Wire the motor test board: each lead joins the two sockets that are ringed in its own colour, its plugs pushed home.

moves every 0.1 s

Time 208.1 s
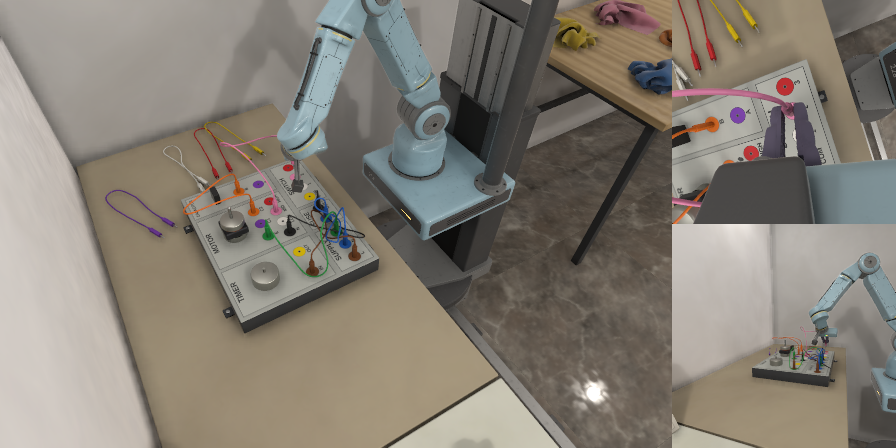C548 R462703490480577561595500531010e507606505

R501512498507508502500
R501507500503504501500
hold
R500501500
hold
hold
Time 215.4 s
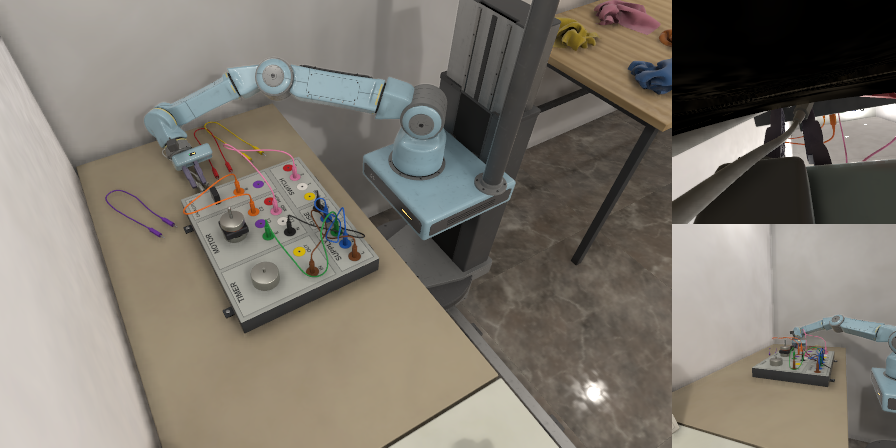C548 R397725490546551427585500553016e451680544

hold
hold
hold
hold
hold
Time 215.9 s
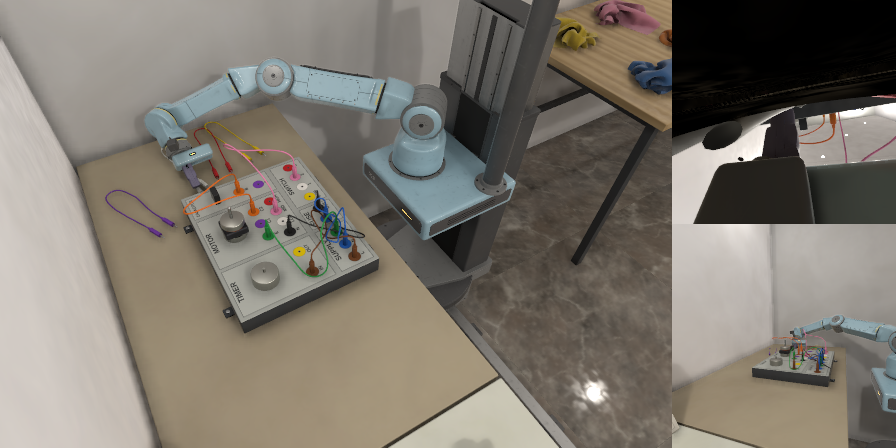C548 R398725490546551427585501553000e451680544

hold
hold
R500510502503500501518
hold
R499510501
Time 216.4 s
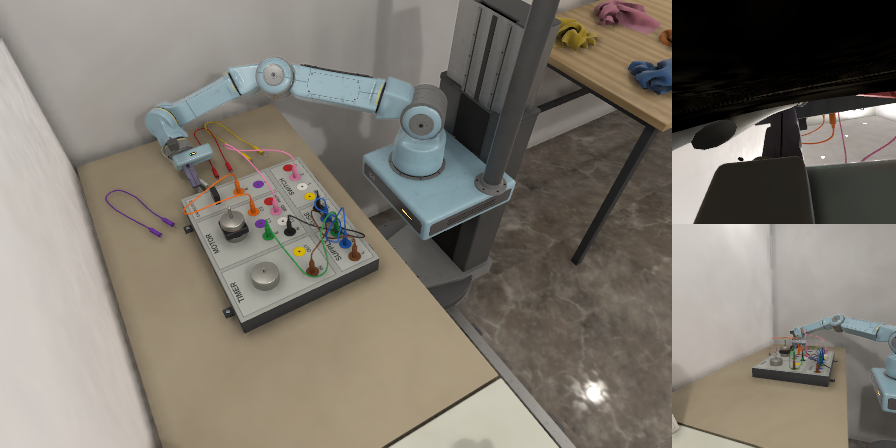C548 R398725490545551427585501553008e451680544

hold
hold
hold
R498505502
R494498507
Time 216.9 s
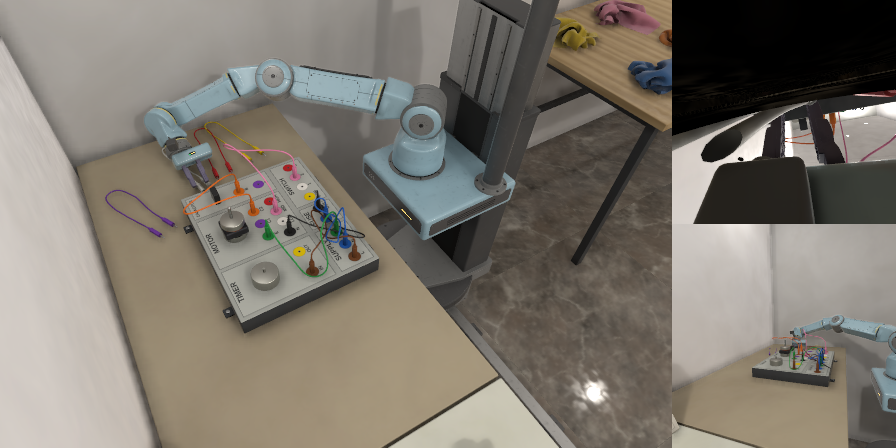C548 R397725490546552428585499553024e451680543

R490492511
R491488511
R494491506
R497497503
hold
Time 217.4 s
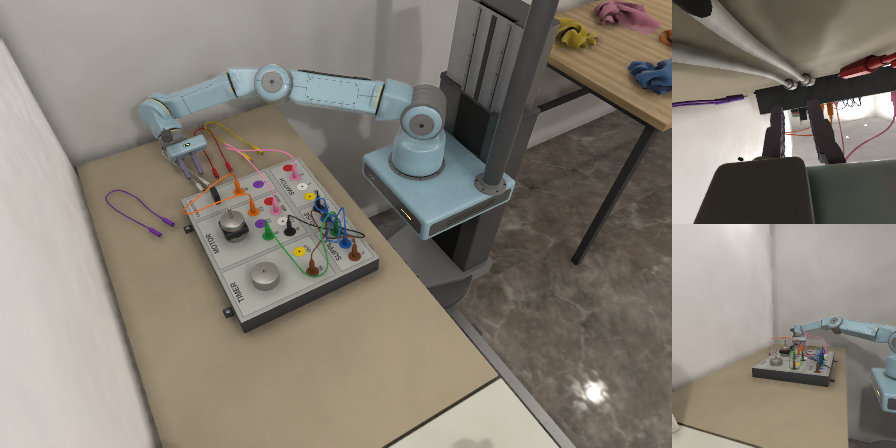C548 R394721495545553428585500553024e451682541

hold
hold
hold
R503503496500502500503
R505506491500505500500
R505509490500507500500
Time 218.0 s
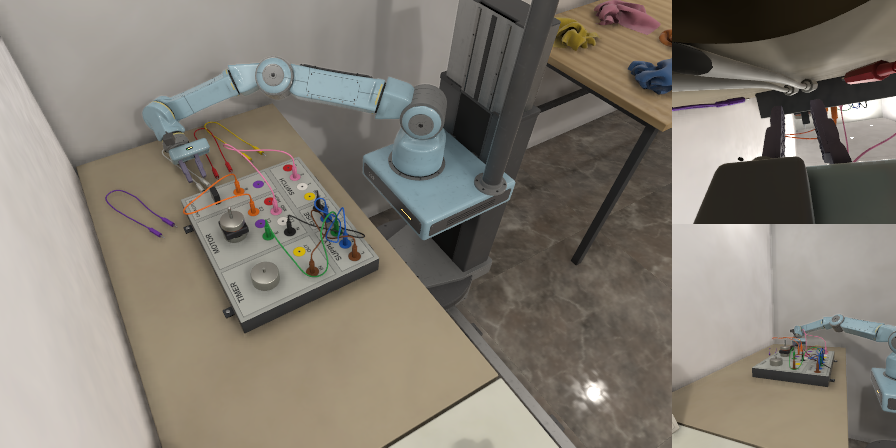C548 R395723492542553426587500549027e451679544

R503512493500507500500
R502511496
R502509498
R502509498500500500474
hold
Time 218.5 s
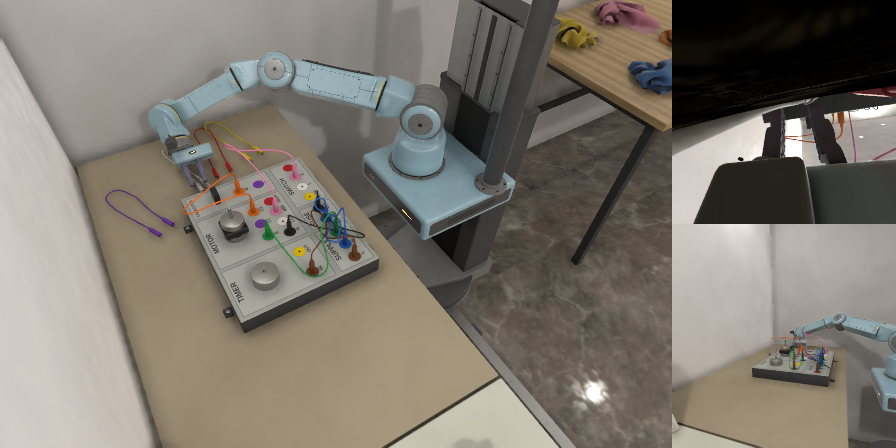C548 R396725491538552423590499544021e452677548

hold
R499509499
hold
hold
hold
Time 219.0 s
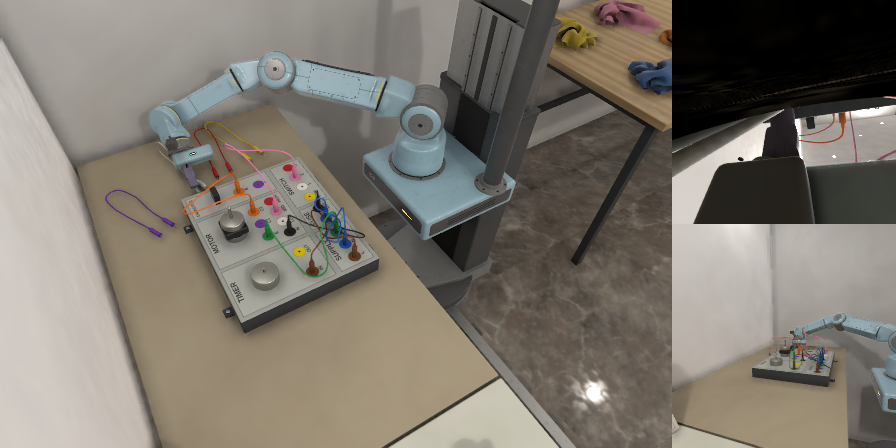C548 R396725490538551423590500545000e453677547

hold
hold
hold
hold
R499509503
R499506503e500502502
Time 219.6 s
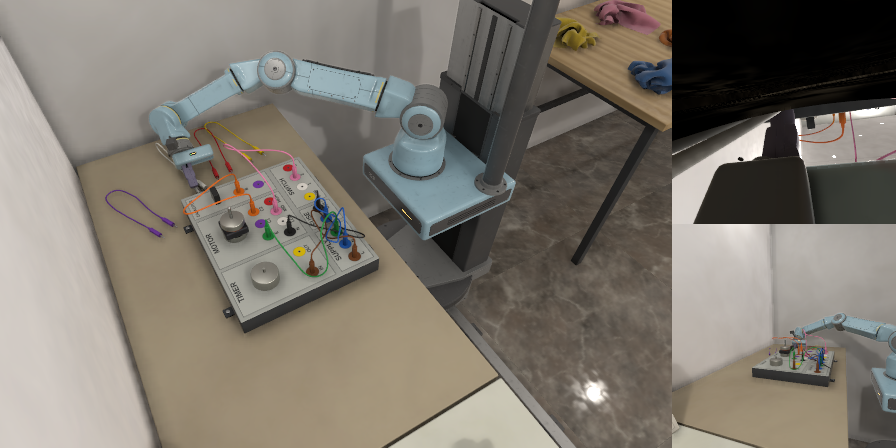C548 R396725490538550423590501544000e453677548

R498504502
R496503499
R495503495
R495503493
R497503493
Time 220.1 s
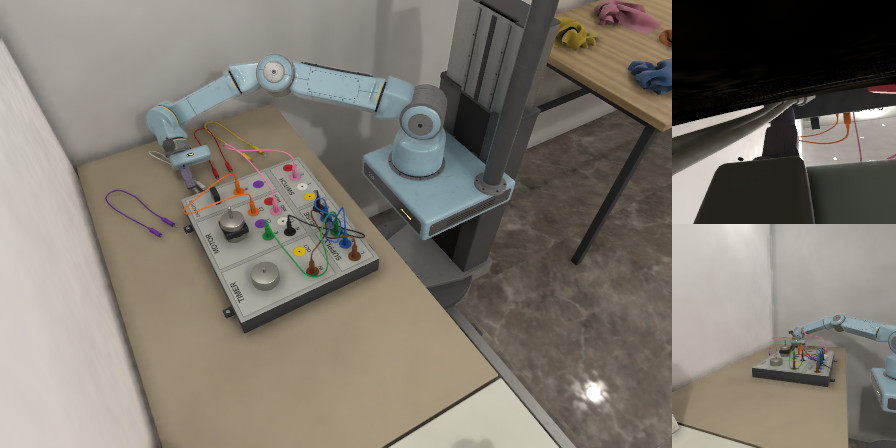C548 R394725488538552423590500544000e452679545

hold
hold
hold
R500500500500500500500
hold
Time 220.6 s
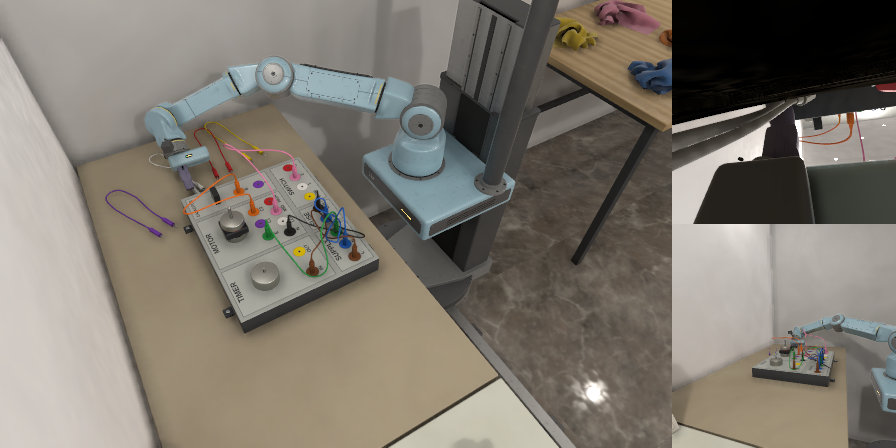C548 R394725487538552423590500544000e452679545

hold
hold
hold
R500495500500500500521
R498490501
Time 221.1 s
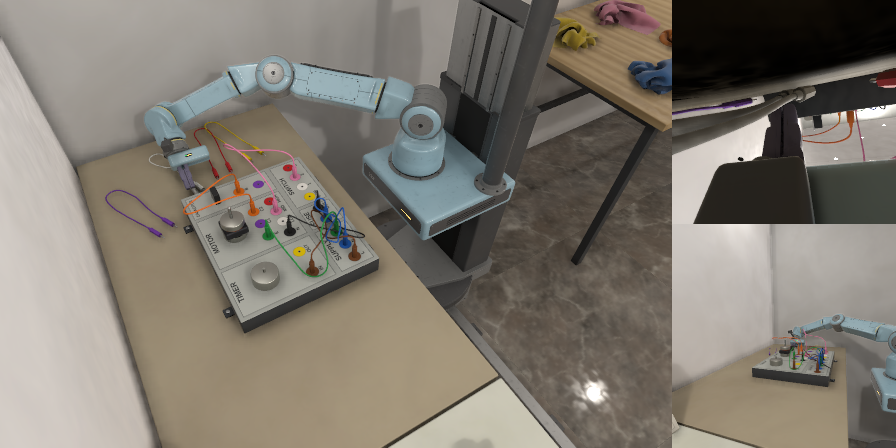C548 R394724487538552423590500544005e452679545

R491491507503499501500
R485497511506497503500
R488500509507497503500
R493500505506498503500
R497500503
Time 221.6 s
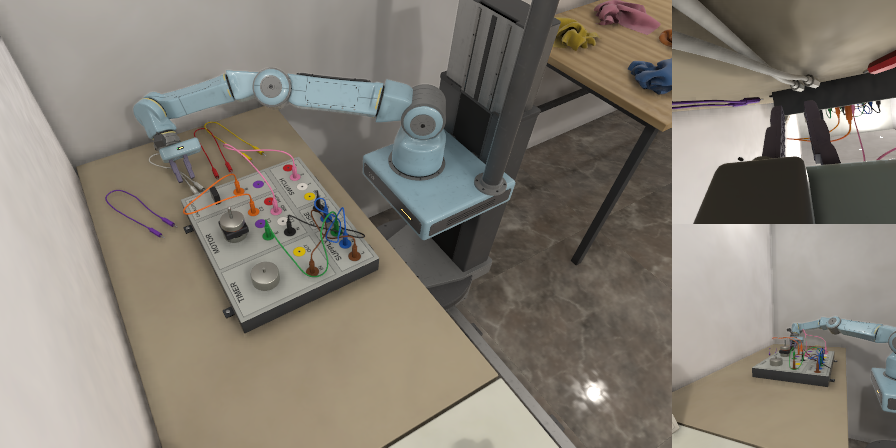C548 R389722491538561430588500548021e450682536

R499501501501499501500
R500500500
hold
R501500499
R503502495499499499500
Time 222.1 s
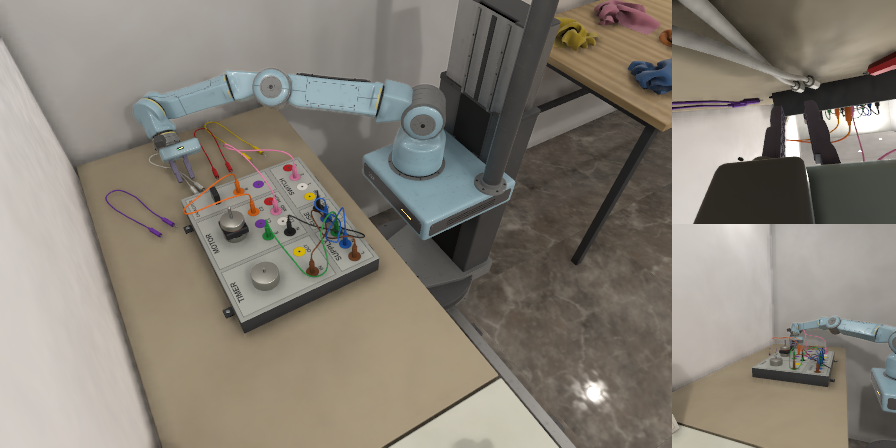C548 R389722491538561431588500548021e450682536

R506504491499498499500
R508505487498497499500
R509504488497497499500
R507504490498497498500
R504502494499497498500
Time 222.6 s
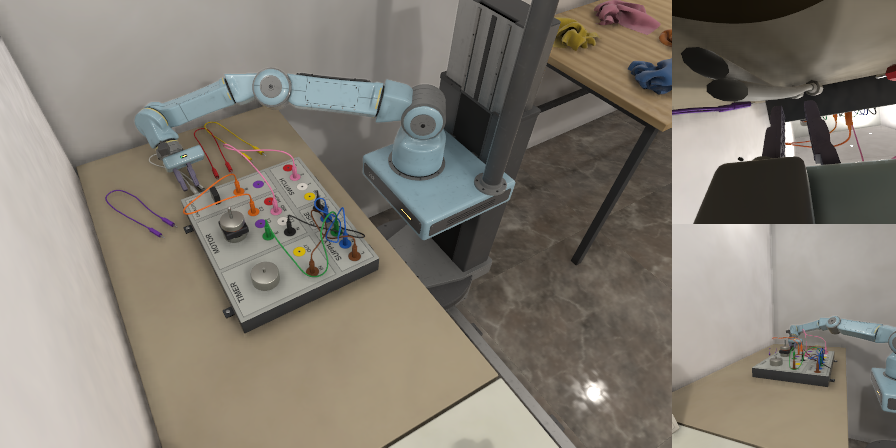C548 R393724485543558431585500553021e450682535

R502501497
hold
hold
hold
R499501500
R498502500
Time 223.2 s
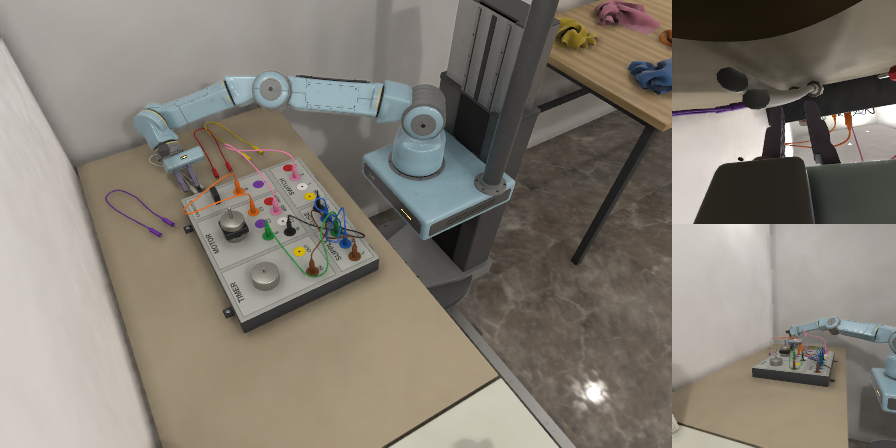C548 R393724485544557431584500554021e450683534

R499505500
R499506500
R498507502
R498509503
R498509503500500501500
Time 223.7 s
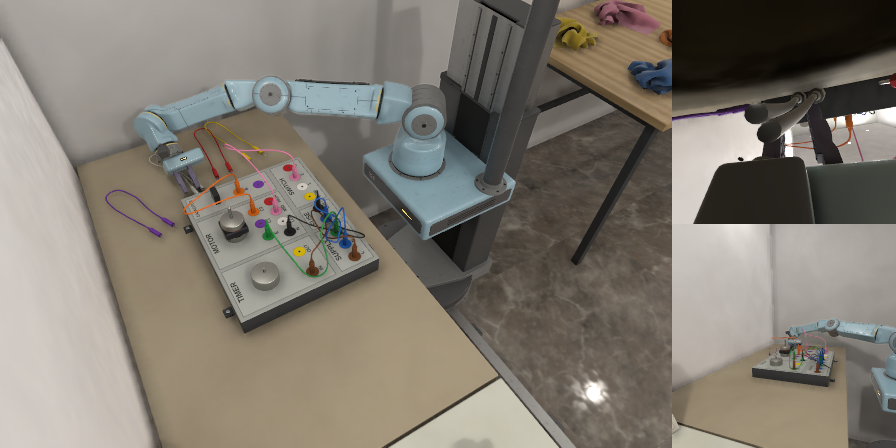C548 R393725485545556431584499554022e449686533

hold
hold
hold
hold
hold
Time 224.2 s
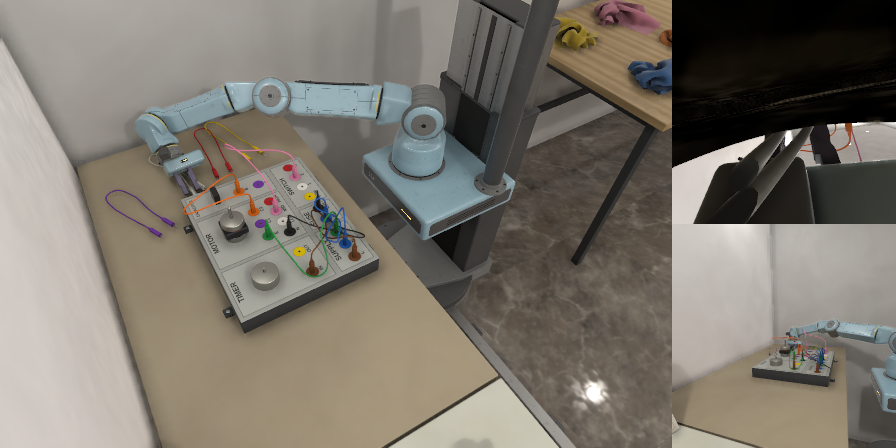C548 R392728486544557431584500554021e449687533

hold
hold
hold
R501500501500500500479
R502500502
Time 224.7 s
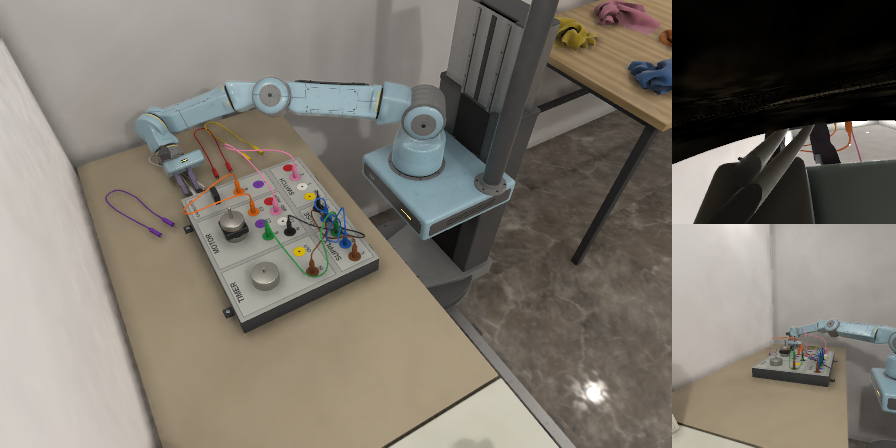C548 R392728486544557431584500554021e449687533

hold
hold
hold
hold
hold
R500496501
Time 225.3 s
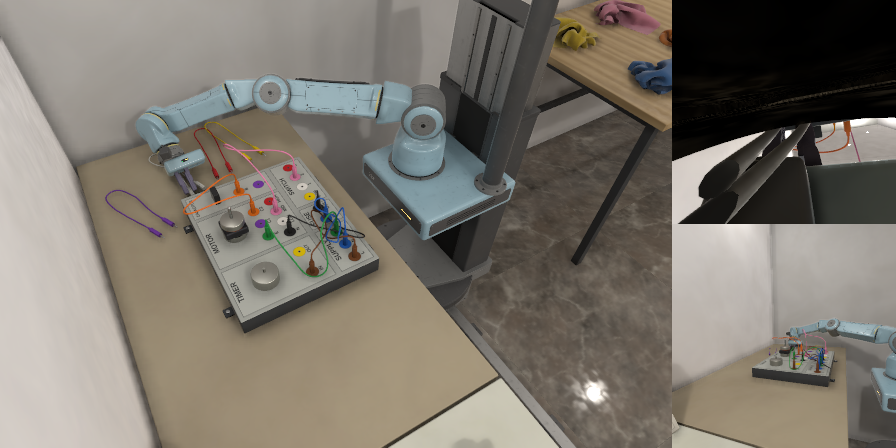C548 R392728486544557431584500554011e449686534

R499491501
R499481500502497502500
R500473499505494504500
R502468497508491506500
R503468496510488507500
